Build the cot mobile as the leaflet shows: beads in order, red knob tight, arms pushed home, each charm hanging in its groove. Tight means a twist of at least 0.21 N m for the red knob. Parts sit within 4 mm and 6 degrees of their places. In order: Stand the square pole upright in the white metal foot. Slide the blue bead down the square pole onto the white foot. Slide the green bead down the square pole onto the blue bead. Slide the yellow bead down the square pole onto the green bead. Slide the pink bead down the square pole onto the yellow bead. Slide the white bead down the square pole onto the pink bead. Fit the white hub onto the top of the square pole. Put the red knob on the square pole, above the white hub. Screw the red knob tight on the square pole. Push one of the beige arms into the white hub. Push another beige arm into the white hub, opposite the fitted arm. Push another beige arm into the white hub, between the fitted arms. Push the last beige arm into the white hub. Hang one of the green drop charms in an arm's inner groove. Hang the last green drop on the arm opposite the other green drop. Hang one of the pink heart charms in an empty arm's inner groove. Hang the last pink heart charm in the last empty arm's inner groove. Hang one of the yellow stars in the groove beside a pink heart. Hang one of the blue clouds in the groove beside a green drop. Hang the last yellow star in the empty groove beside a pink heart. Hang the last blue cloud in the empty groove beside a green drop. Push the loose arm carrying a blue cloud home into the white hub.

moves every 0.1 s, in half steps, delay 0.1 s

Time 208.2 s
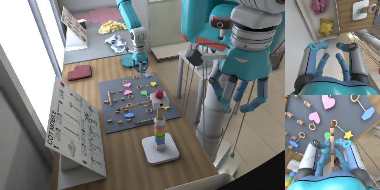C538 R491653500500600500598500522011t500487622i512500622m500512622r487500622e471558558 L545567328500600500426500568030t500522623i522500623m500478623r478500623e607530361

R506442437500432500500
R505442435500432500500
R505442435499432498500
R505442435499432498500t500513492m499481488
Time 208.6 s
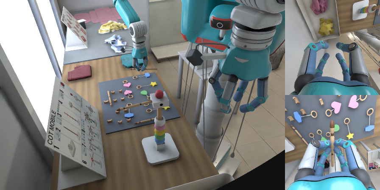C538 R492640485500600500574500568011t500487622i512500622m500512622r487500622e467556547 L545567328500600500426500568030t500522623i522500623m500478623r478500623e607531362

R508440436500432500500
R510440442500432500500e489480443
R513440447500432500500e490474446
R517438450500432500500
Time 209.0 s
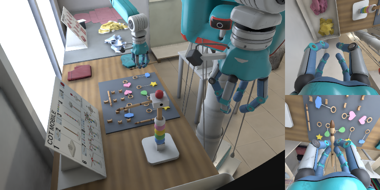C538 R494627472501600500530500595011t500487622i512500622m500512622r487500622e464552536 L545567328500600500426500568030t500522623i522500623m500478623r478500623e607531362

R520436453500432500500
R522436454500432500500
R523438456500432500500
R526440457499432498500
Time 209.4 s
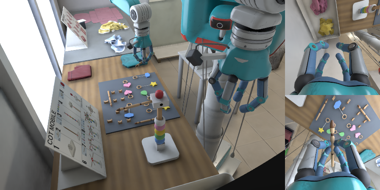C538 R498614461500600500478500597011t500487622i512500622m500512622r487500622e462547524 L545567328500600500426500568030t500522623i522500623m500478623r478500623e607531362

R529446454499434498500
R532456451500432500500e508480436
R537468447500432500500
R544478445498432501500
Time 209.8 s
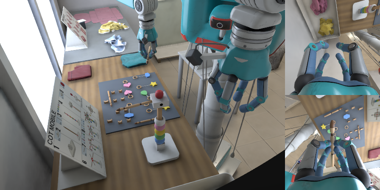C538 R504604450500600500432500574011t500487622i512500622m500512622r487500622e463543512 L545567328500600500426500568030t500522623i522500623m500478623r478500623e607531362

R548486441498432501500
R549492439500432500500
R551496438499432498500i480499487m499481488r520499487
R551498438497432499500i480499487m499481488r520499487
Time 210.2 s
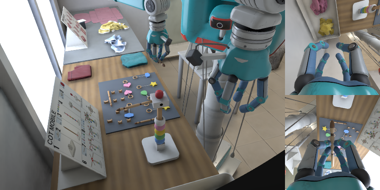C538 R515601437500600500405500530011t500487622i512500622m500512622r487500622e467543495 L545567328500600500426500568030t500522623i522500623m500478623r478500623e607531362

R551498438498432501500i480499487m499481488r520499487
R553498439500432500500i480499488m499481489r520499488
R553498438500432500500i480499488m499481489r520499488
R551498438498432501500i480499488m499481489r520499488
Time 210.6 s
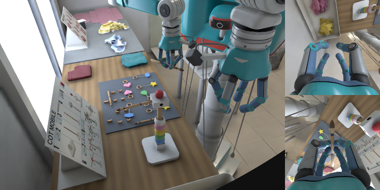C538 R526601423501600500402501479011t500487622i512500622m500512622r487500622e476545479 L545567328500600500426500568030t500522623i522500623m500478623r478500623e607531362

R551496438498432501500i480499487m499481488r520499487
R551498440499432498500i480499487m499481488r520499487
R550508443499436498500i480499487m499481488r520499487
R545522446498440501500i480499487m499481488r520499487
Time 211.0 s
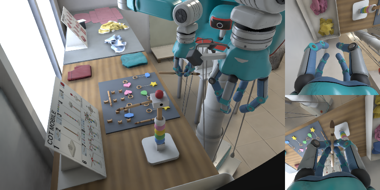C538 R537602409501600501426501433011t500487622i512500622m500512622r487500622e487546465 L545567328500600500426500568030t500522623i522500623m500478623r478500623e607531362

R534544459498454501500i480499488m499481489r520499488
R523560473498470501500i480499488m499481489r520499488
R511556490498484501500i480499487m499481488r520499487
R504540499i480499487m499481488r520499487
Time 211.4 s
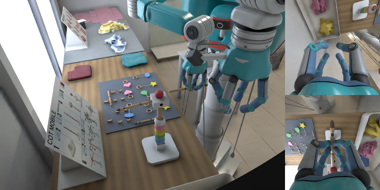C538 R543613400501600500449500414011t500487622i512500622m500512622r487500622e497551457 L545567328500600500426500568030t500522623i522500623m500478623r478500623e607531362

R501520502i480499487m499481488r520499487
Ri480498487m499481488r520499487
R503498501i480498488m499481489r520498488
Ri480498488m499481489r520498488
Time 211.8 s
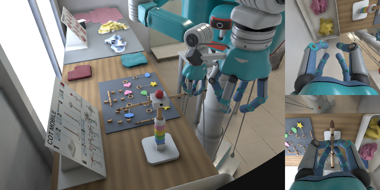C538 R543617400501600500450500413011t500487622i512500622m500512622r487500622e498554457 L545567328500600500426500568030t500522623i522500623m500478623r478500623e607531362

Ri480498487m499481488r520498487
R497498499501504497500i480498487m499481488r520498487
R494498494501508496500i480498487m499481488r520498487
R493498492501508496500i480498487m499481488r520498487
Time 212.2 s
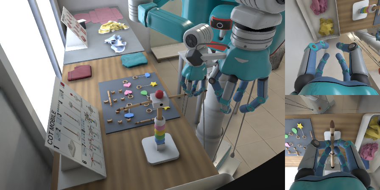C538 R543617400502600500448501415011t500487622i512500622m500512622r487500622e498555457 L545567328500600500426500568030t500522623i522500623m500478623r478500623e607531362

R491498492501506496500i480498488m499481489r520498488
R490498497i480498488m499481489r520498488
R489496498i480498487m499481488r520498487
R489496498i480498487m499481488r520498487
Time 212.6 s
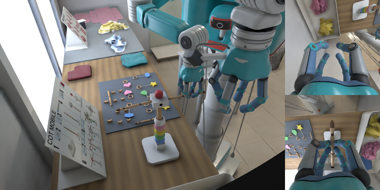C538 R541617398504600500445503416011t500487622i512500622m500512622r487500622e497555457 L545567328500600500426500568030t500522623i522500623m500478623r478500623e607531362

R487498500i480498487m499481488r520498487
Ri480498488m499481489r520498488
R492498501i480498488m499481489r520498488
Ri480498488m499481489r520498488
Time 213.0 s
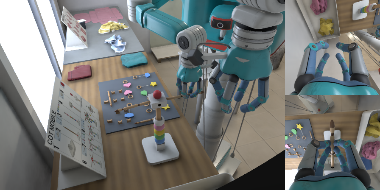C538 R540617398505600500445503416011t500487622i512500622m500512622r488500622e496555458 L545567328500600500426500568030t500522623i522500623m500478623r478500623e607531362

Ri480498487m499481489r520498488
Ri480498487m499481489r520498488
R496498499i480498487m499481489r520498488
R501498502i480498487m499481489r520498488
